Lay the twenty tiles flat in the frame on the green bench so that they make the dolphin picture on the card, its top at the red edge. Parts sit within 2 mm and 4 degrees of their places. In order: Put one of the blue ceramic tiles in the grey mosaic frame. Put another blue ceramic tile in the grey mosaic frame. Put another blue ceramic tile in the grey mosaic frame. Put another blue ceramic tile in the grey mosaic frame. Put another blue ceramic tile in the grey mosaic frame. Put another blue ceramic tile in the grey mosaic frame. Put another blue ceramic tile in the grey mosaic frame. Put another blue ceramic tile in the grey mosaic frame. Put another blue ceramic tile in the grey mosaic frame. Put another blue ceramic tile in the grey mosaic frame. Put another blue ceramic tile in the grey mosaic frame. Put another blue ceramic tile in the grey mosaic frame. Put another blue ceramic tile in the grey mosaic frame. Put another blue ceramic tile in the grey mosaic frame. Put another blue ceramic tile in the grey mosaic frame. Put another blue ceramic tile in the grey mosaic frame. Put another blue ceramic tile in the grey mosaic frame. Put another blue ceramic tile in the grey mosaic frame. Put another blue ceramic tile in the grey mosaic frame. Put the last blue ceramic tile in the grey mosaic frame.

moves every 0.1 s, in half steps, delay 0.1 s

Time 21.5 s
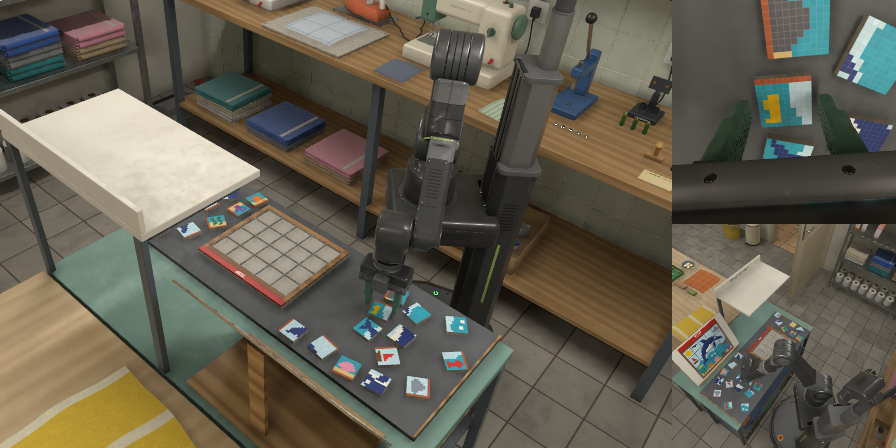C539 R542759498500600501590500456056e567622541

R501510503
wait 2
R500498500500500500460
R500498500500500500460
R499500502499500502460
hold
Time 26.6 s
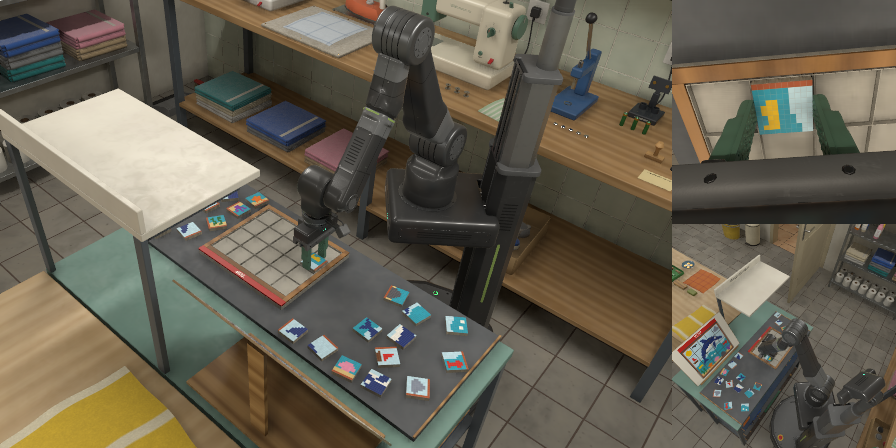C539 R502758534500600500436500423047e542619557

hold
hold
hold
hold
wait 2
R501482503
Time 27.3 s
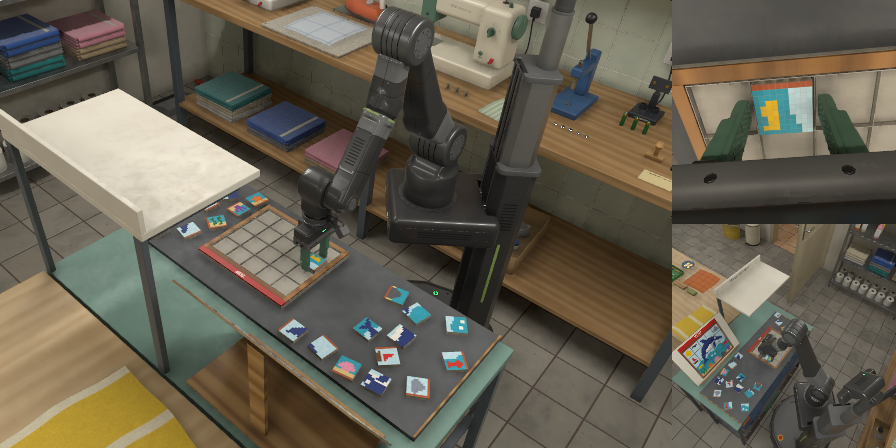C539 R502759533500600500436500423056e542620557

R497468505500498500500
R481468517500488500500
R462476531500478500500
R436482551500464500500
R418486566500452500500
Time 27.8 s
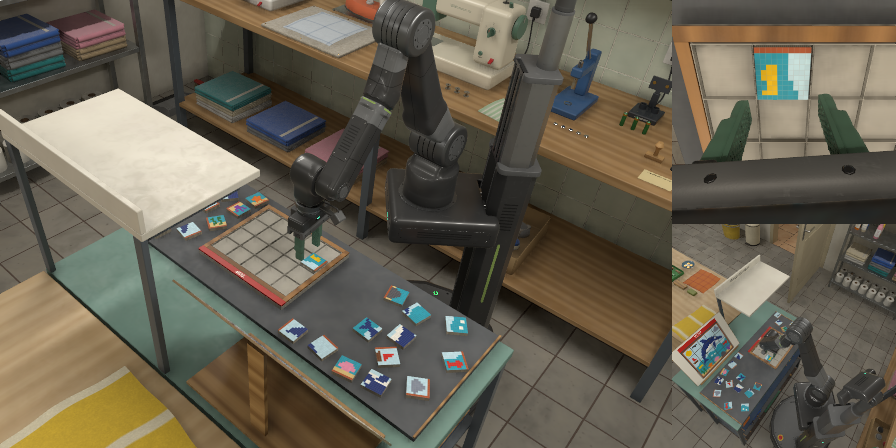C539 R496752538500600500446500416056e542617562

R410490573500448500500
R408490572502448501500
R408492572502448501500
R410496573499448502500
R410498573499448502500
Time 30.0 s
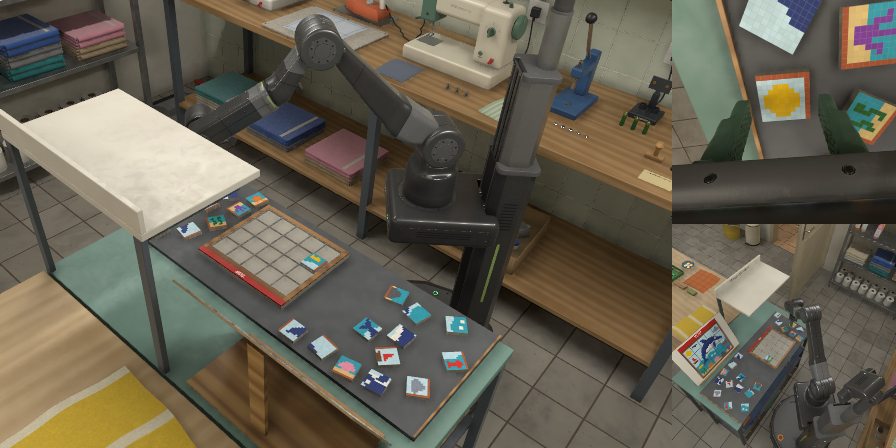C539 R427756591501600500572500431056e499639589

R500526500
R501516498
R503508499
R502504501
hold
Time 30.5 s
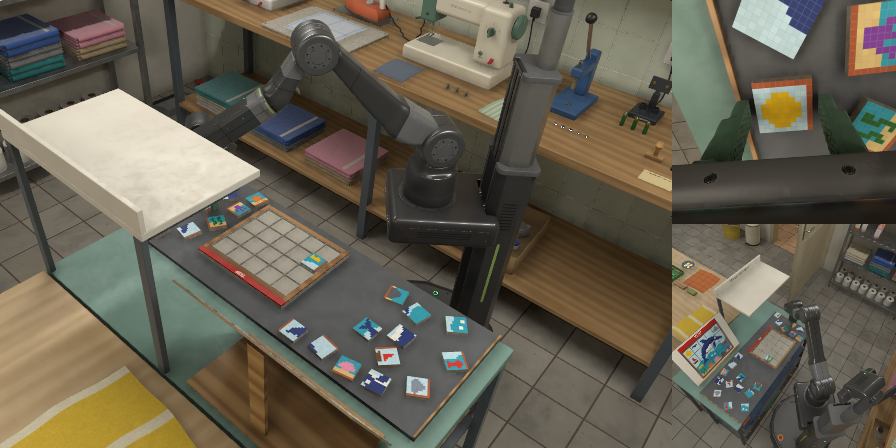C539 R426761591501600500572500431056e497642588

hold
R502498501499500502460
R502498501499500502460
R502498501500500500460
hold
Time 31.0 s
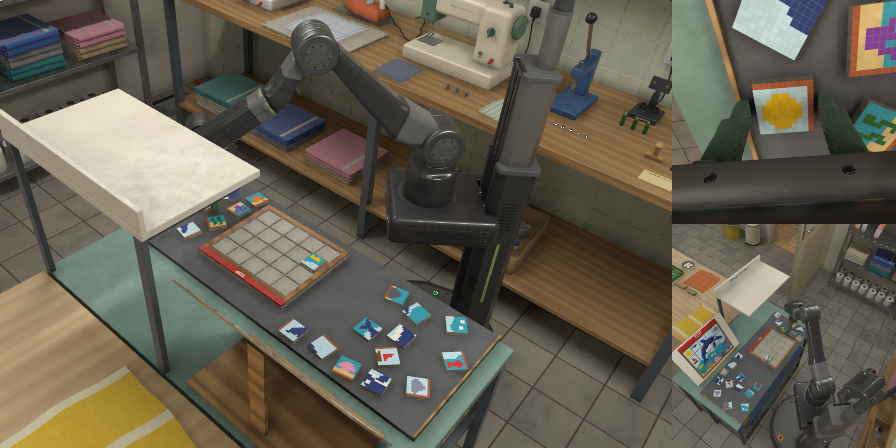C539 R426762591500600500572500431056e497642589

R502498501502500501490
R502498501502500501490
R502498501500500500490
hold
hold
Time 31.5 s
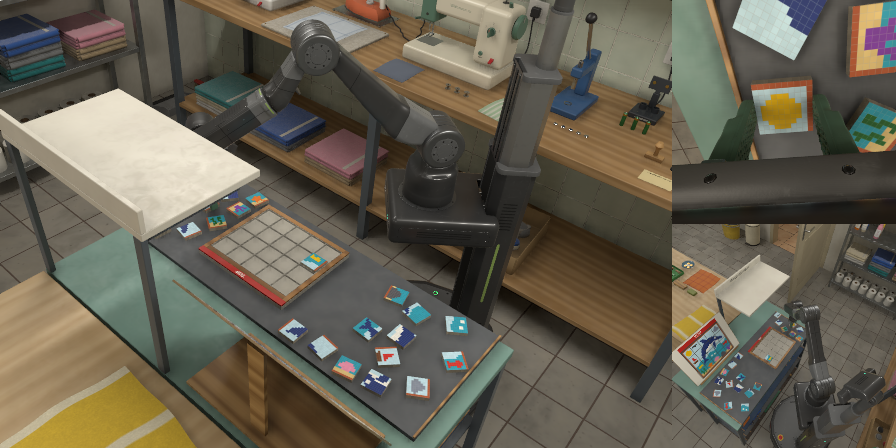C539 R426761591500600500572500431047e497642588

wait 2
R503474499
R505452496500502500500
R518452480500512500500
R532464461500524500500
R551474435500536500500
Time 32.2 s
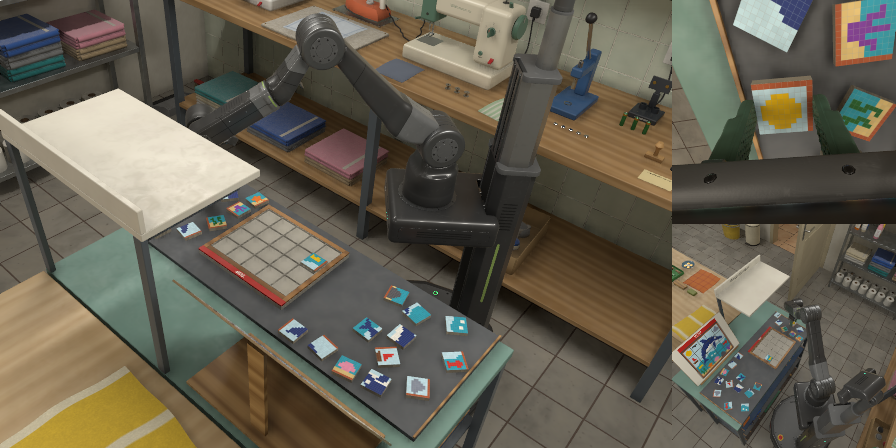C539 R428754589500600500569500428047e500638588

R566480413500546500500
R572486405500552500500
R572488405500552500500
R573492408498552499500
R573494408498552499500
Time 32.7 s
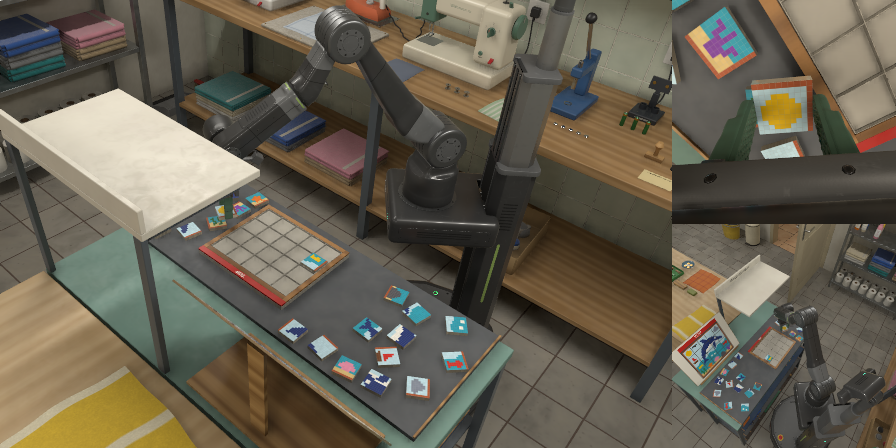C539 R445750567500600501534501406047e513629577

R571494407498552499500
R572496405500554500500
R572500405500554500500
R573502408498552499500
R572506410498552499500
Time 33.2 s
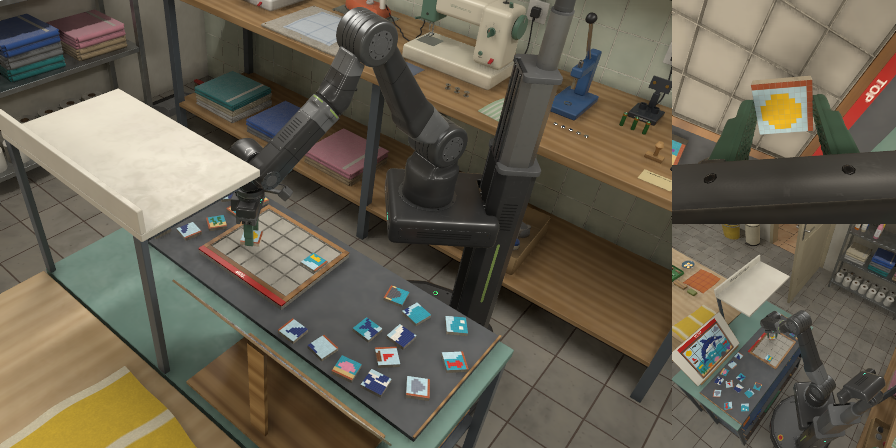C539 R464749541500600501484501401047e525625565

R572508410498552499500
R564510419499546502500
R552510433499538502500
R538514453498528499500
R525516468498520499500
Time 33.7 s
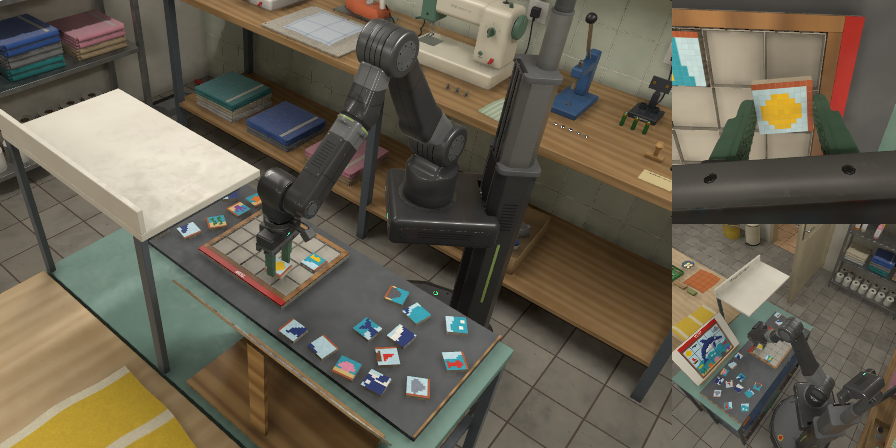C539 R482752518500600501443500418047e535625553

R513510485
hold
hold
hold
R502508501
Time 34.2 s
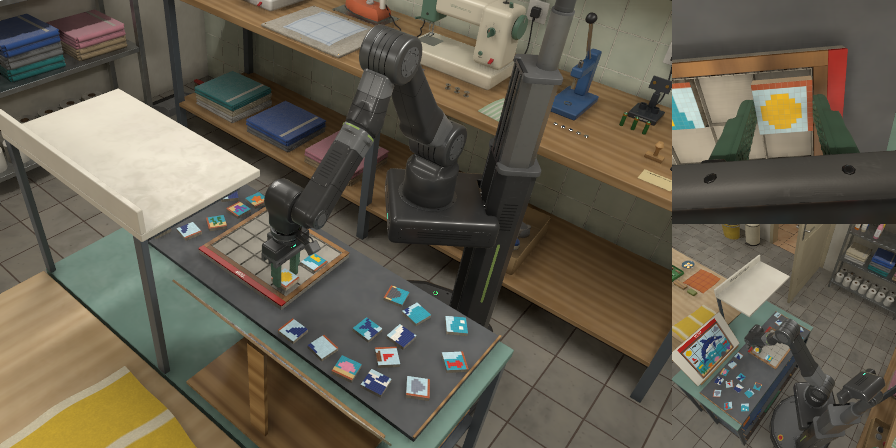C539 R485754514500600500436500423047e536627550

R502516501
R502518501
R501514503
R501508503
R502504501500502500510
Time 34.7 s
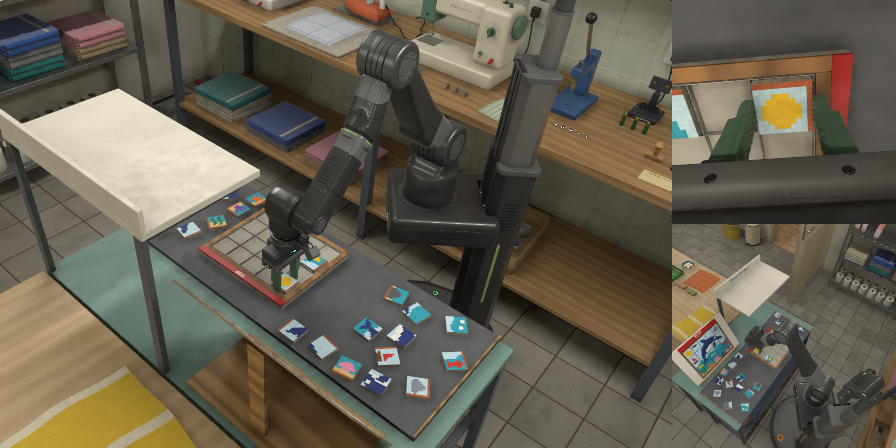C539 R485758513500600500436500423047e534629548

R502500501500502500509
R502500501500500500500
hold
hold
hold
R501482503
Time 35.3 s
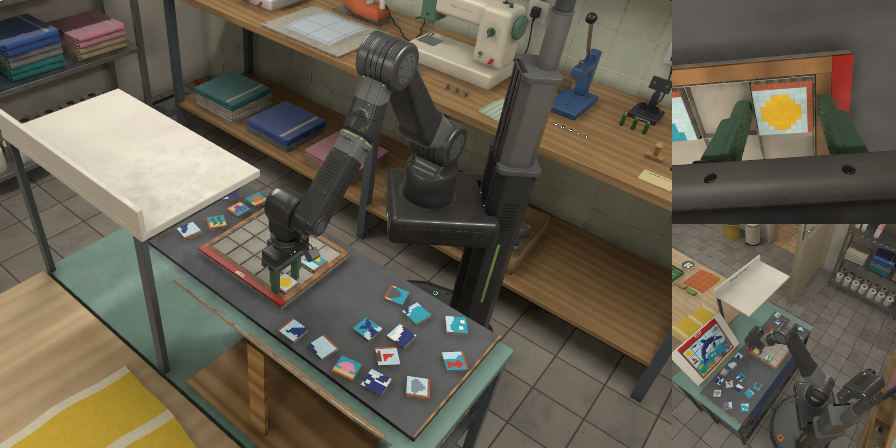C539 R485759513500600500436500423056e534629548

R498466503
R480466514
R456476528
R426484545500502500500
R406488557
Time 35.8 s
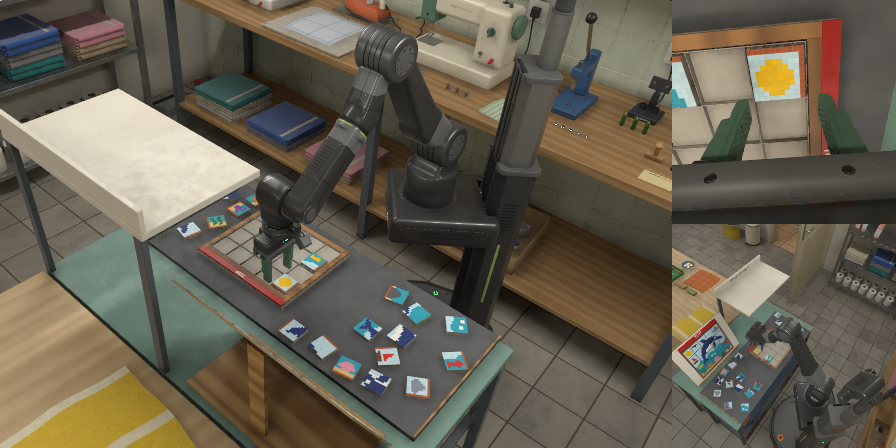C539 R480753516500600500436500423056e533627552

R396496561500502500500
R396504561
R396510561
R396512561499502502500
R396514561
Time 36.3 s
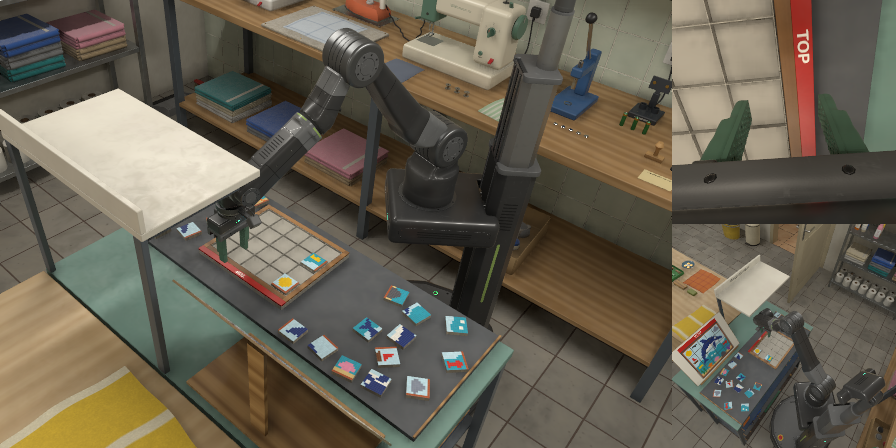C539 R450753533501600500435500424056e517634559

R398514562502502501500
R398510562502502501500
R398502562
R398498562499502502500
R399496560499504502500
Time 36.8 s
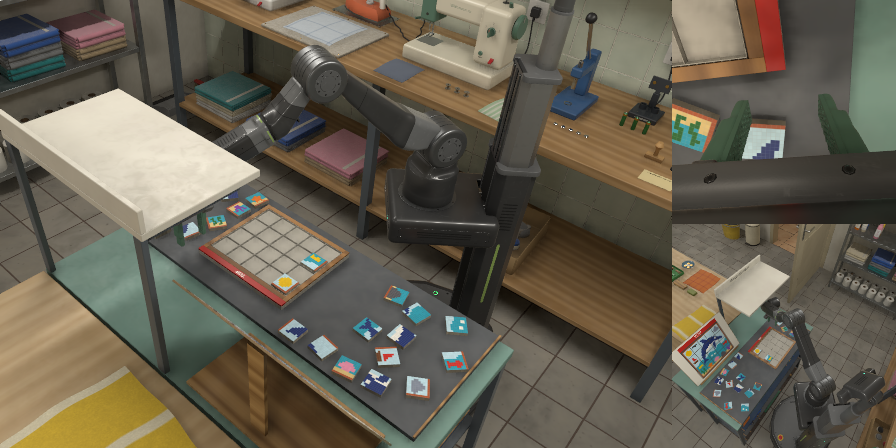C539 R421756550501600500433501425056e500647567

R409494554
R426492545
R446498534
R465504521
R484504512
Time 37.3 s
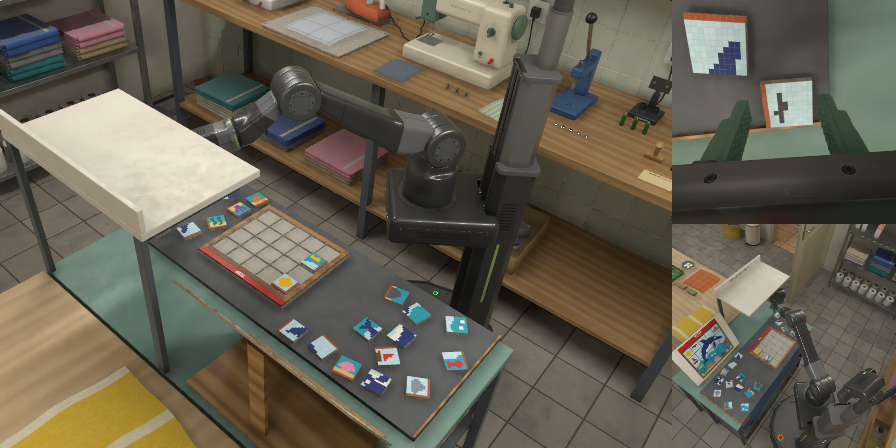C539 R400755561500600500432500426056e487664573

hold
R502496501
hold
R502500501
R502514501500502500500
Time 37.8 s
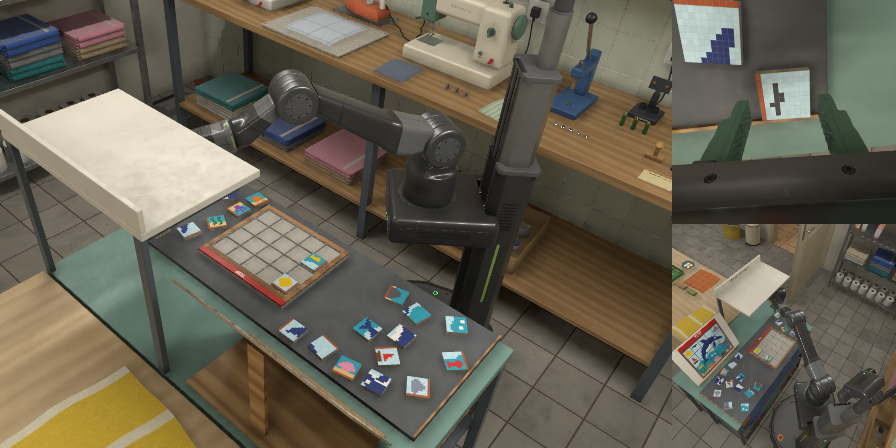C539 R399756562500600500432500426056e486666574

R503524499
R503524499
R502518501
hold
R502502501
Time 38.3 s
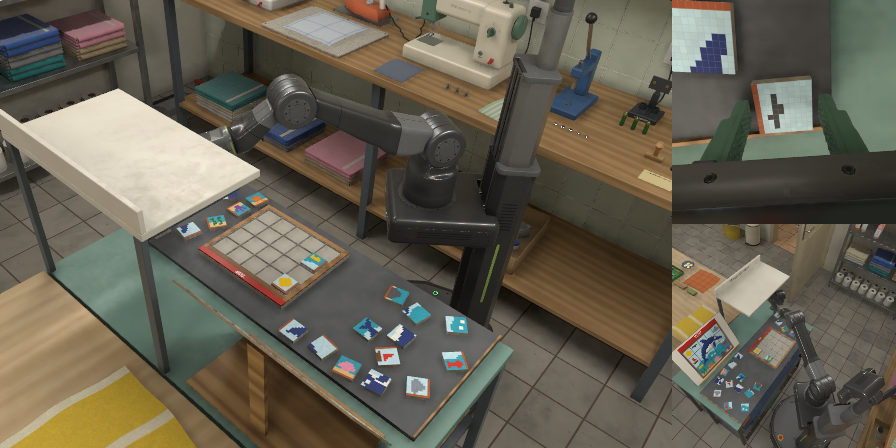C539 R399761562500600500432500427056e485669573

R502498501500500500460
R502498501500500500460
R502498501500500500460
hold
R503498502500500500460
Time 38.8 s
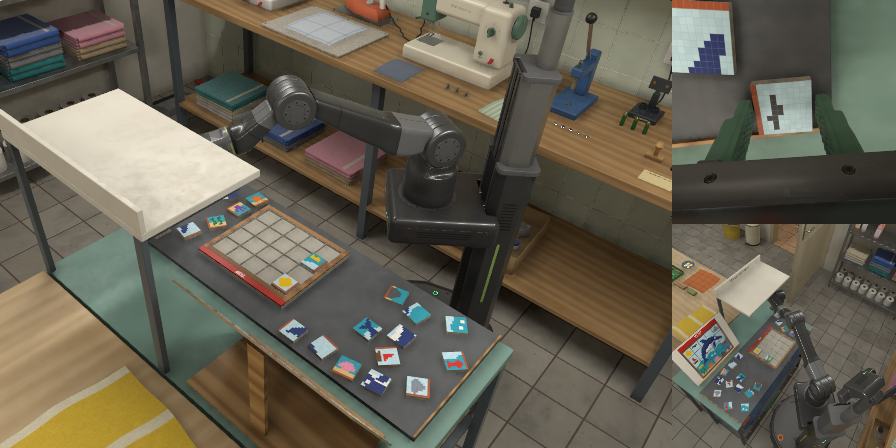C539 R399762562500600500432500427048e485670573

R502498501499500502490
R502498501499500502490
R502498501500500500490
hold
hold
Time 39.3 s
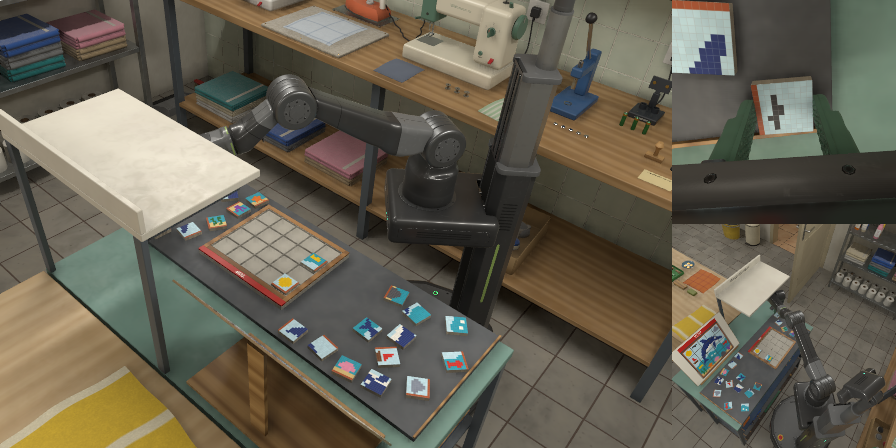C539 R399762562500600500432500427047e485669573

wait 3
R501474503
R503452502500498500500
R516458496500484500500
R530484487500468500500
R542496478500450500500
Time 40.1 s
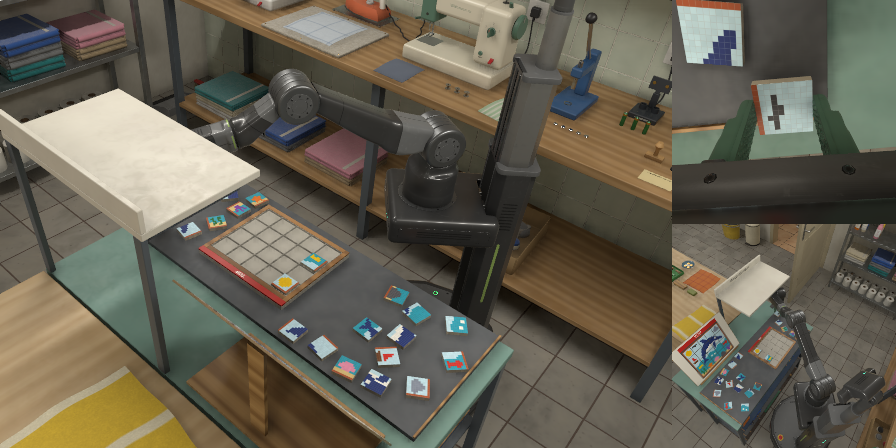C539 R400755561500600500435500424047e487665574

R555500472500434500500
R563500469500428500500
R563498469500428500500
R562498471500428500500
R562498468500426500500
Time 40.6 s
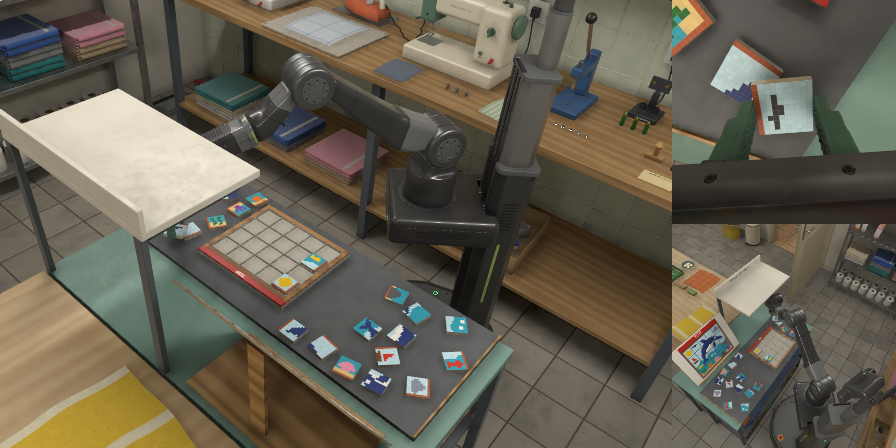C539 R414755554500600500489500401047e495653570

R562498468501426498500
R561496470501428498500
R562496471498428499500
R562494471498426499500
R563492469500426500500
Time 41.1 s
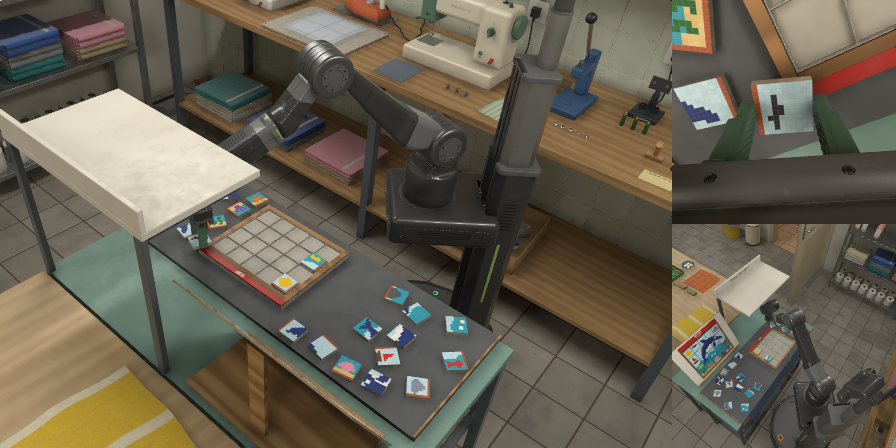C539 R431755545500600500555500417047e504643565

R562490468500428500500
R562486468500428500500
R561484470500428500500
R561482470500428500500
R562484471501426498500
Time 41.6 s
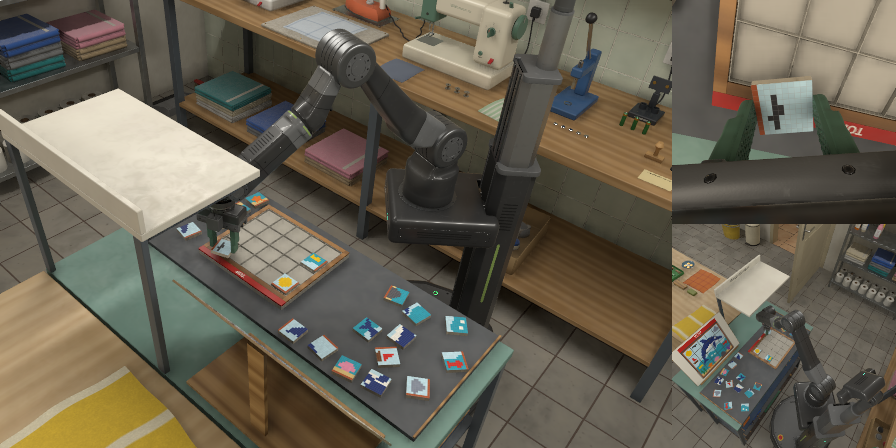C539 R447753536499600500596501472047e515635561

R563488469500426500500
R562494468498428499500
R561500470498428499500
R558506471500428500500
R554508473500436500500
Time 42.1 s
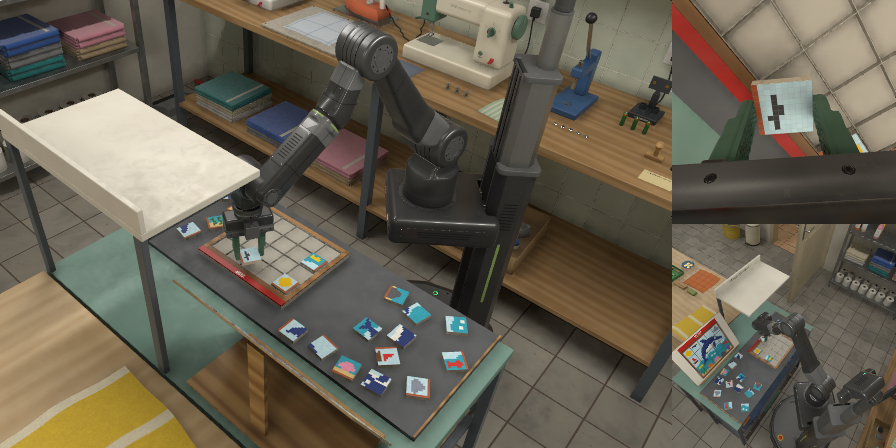C539 R464751528500600500592500540047e525629558

R547508478500448500500
R534510485500462500500
R522512490498474499500
R513508498498486499500
R506502501500496500500
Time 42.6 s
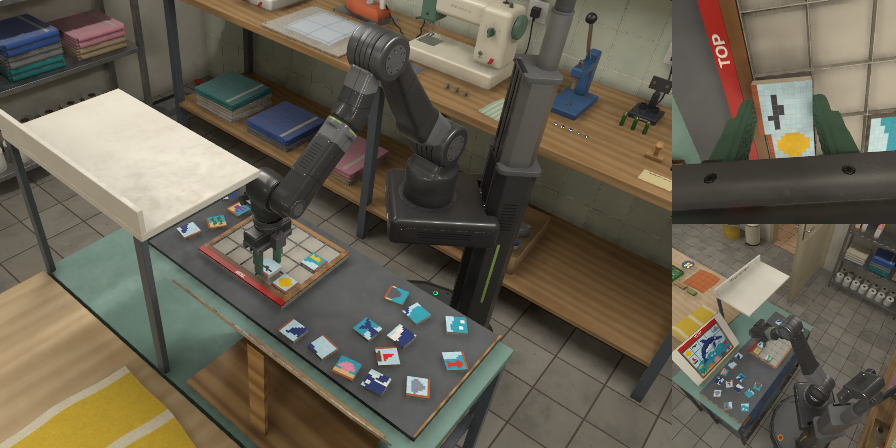C539 R475754522500600500566500576047e529628554

hold
hold
R502506501
R502514501
R502516501
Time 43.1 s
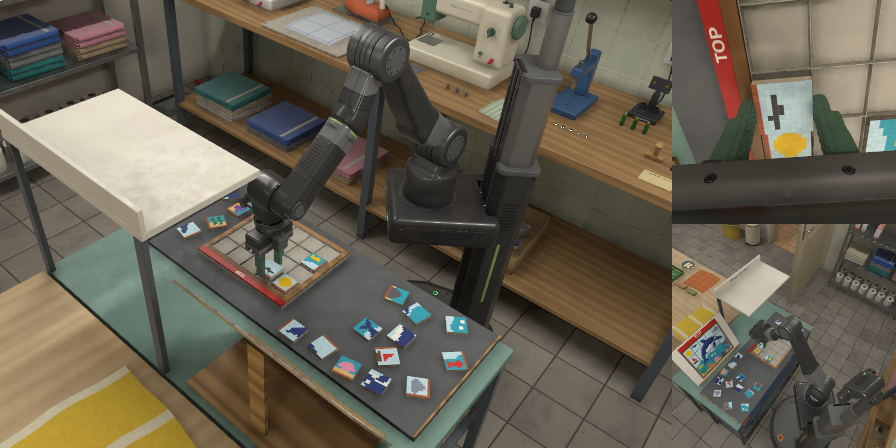C539 R475755522500600500564500577047e529628554

R501514503
R501510503
R502504501500500500510
R502500501500500500509
hold
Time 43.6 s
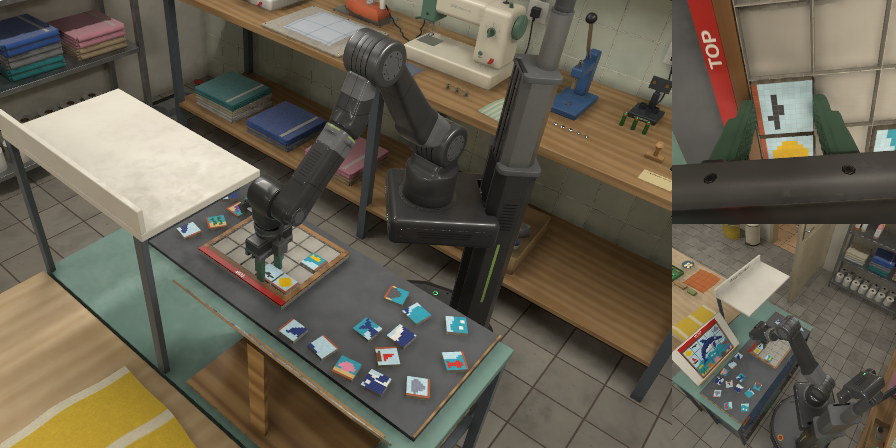C539 R475759522500600500564500577047e528630552

hold
hold
hold
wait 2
R502480501
R503466499500502500500
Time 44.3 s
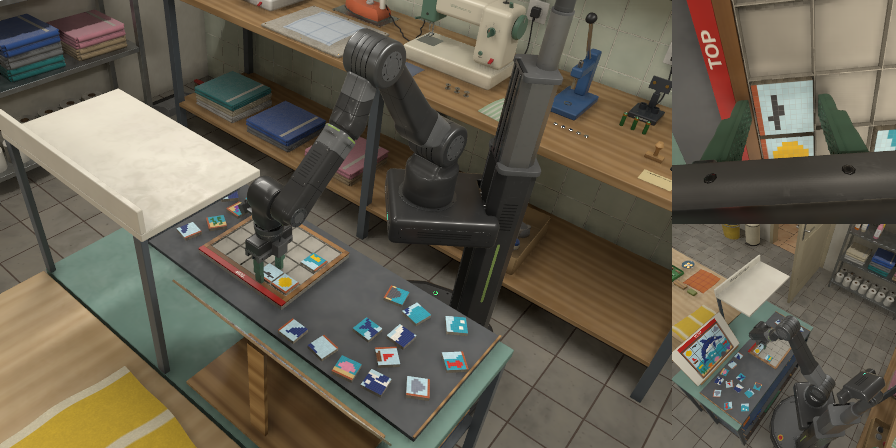C539 R475759522500600500564500577056e528630552

R507466488500516500500
R514476471500534500500
R521482452500552500500
R526486439499568502500
R529490433500574500500
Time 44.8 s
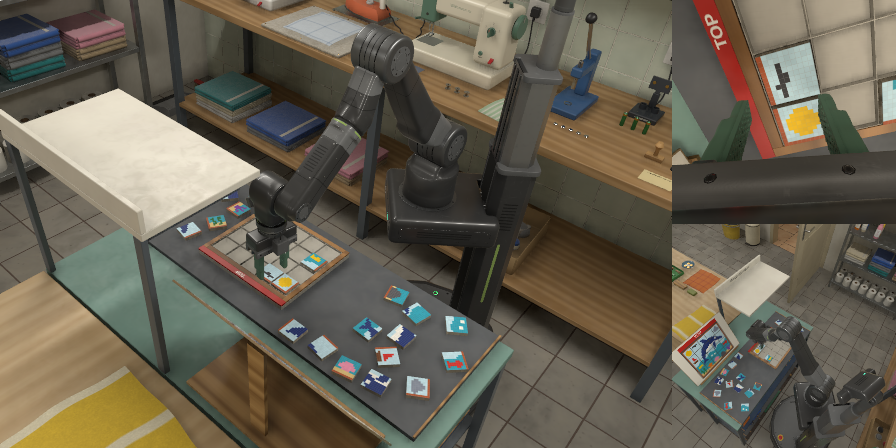C539 R478752515500600500581500559056e532628552

R527492432500576500500
R527500432500576500500
R529506433500576500500
R529504433498576499500
R529502433497574501500
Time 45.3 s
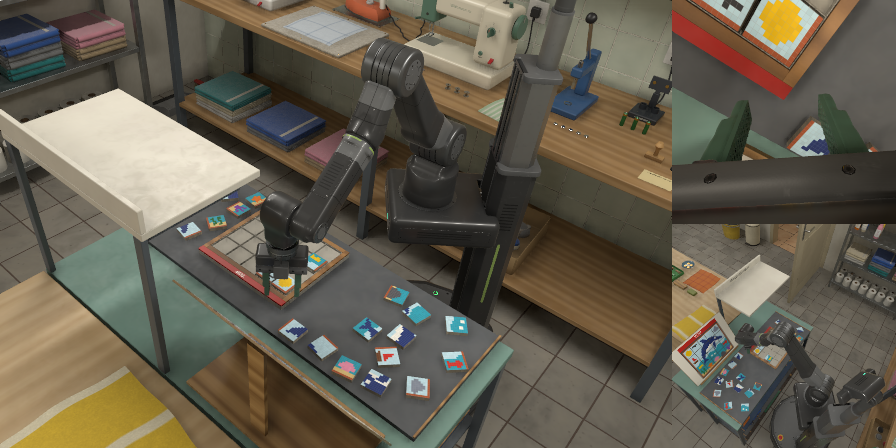C539 R485751497500600501600500492056e537631543

R525504440499566502500
R521510452500556500500
R515518465498542499500
R510520478498528499500
R506512490
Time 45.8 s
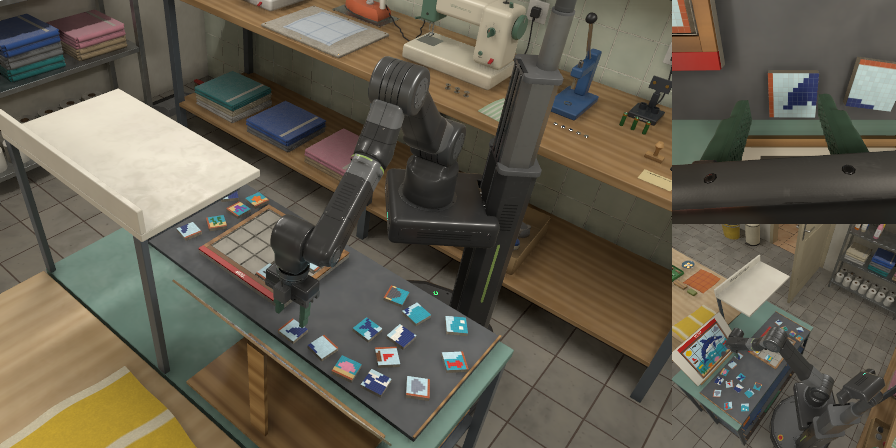C539 R491754482500600500580500440056e540637535

R502502497500504500500
hold
hold
R502512504
R502526504
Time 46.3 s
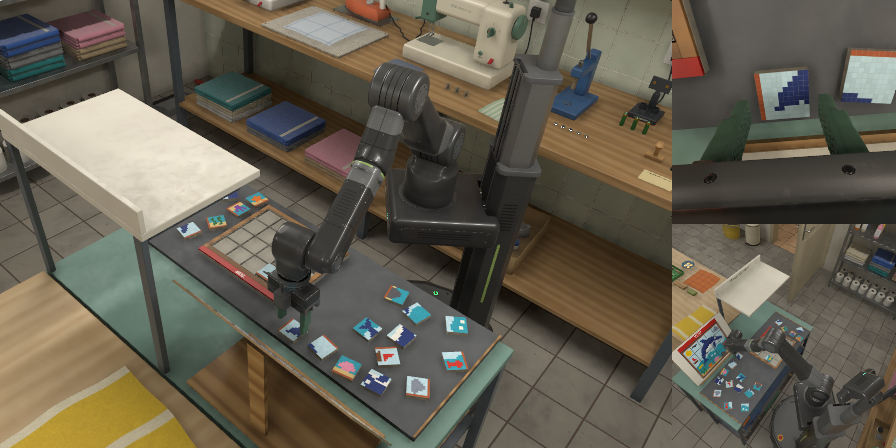C539 R492756480500600501576500435056e540639533

R501526503
R502518501
R502508501
R502502501
hold
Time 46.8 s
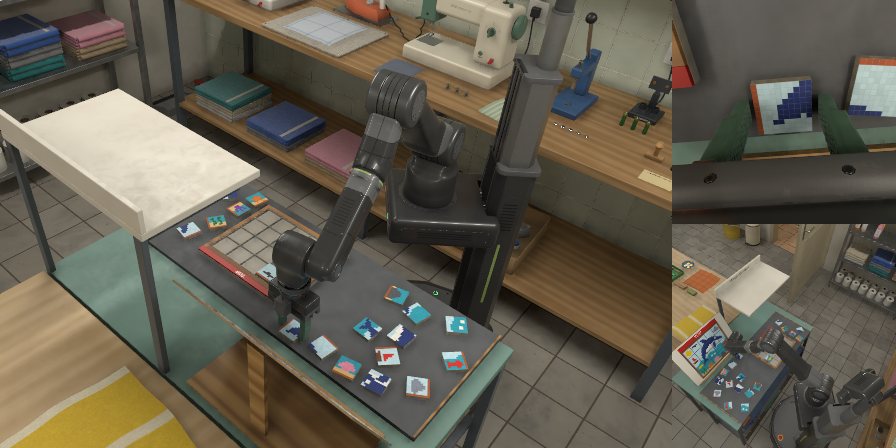C539 R492762480500600501576500435056e539641531

R501500503499500502460
R501498503499500502460
R502498501500500500460
R502498501500500500460
R501498503500500500490
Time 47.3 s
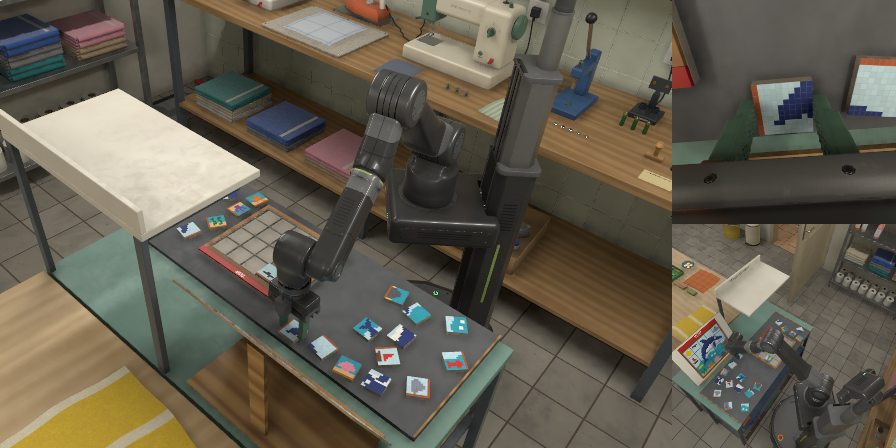C539 R492762480500600500576500435047e539641531

R501498503500500500490
R499498502500500500490
R502498501
R502498501
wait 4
R501474503
R500452504500498500500
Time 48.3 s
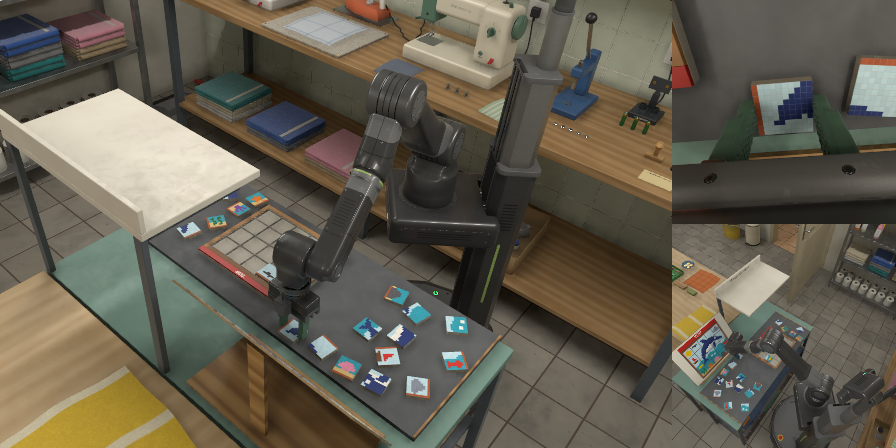C539 R492761480500600501576500435047e539641531

R492454518500484500500
R483472538500468500500
R470486561500448500500
R463492578500432500500
R459494585500426500500
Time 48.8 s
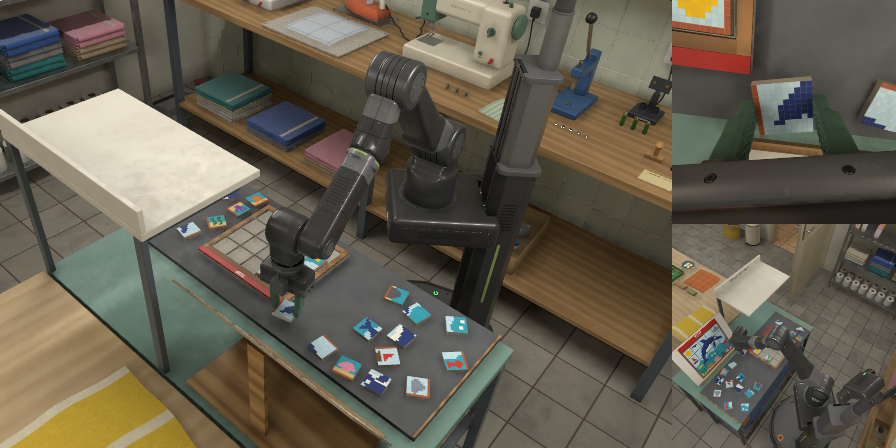C539 R486753490500600500592500461047e538635538

R457492584500424500500
R457486584500424500500
R459482585500424500500
R459486585502422501500
R460494583502424501500
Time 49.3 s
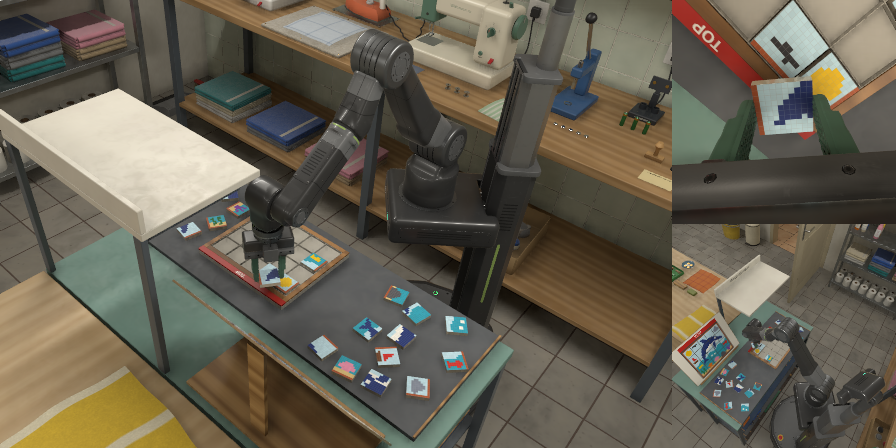C539 R474750513500600500595500531047e531629550

R465504574500434500500
R469510563500444500500
R479518545502458501500
R488520530501472503500
R496512516499486502500
